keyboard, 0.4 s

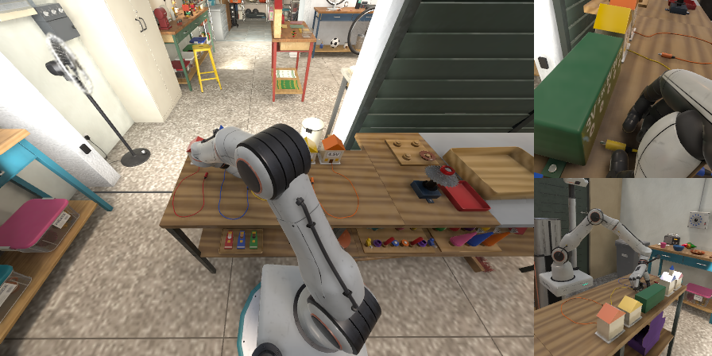R -76 648 596, 4 89 46, 100 0 -9, 15, tips 24 41 154, 24 94 157, 9 62 105, -14 57 94, -30 56 85. Camera 1516, 0 77 64, 100 0 0

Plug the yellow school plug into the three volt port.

> f11 w1
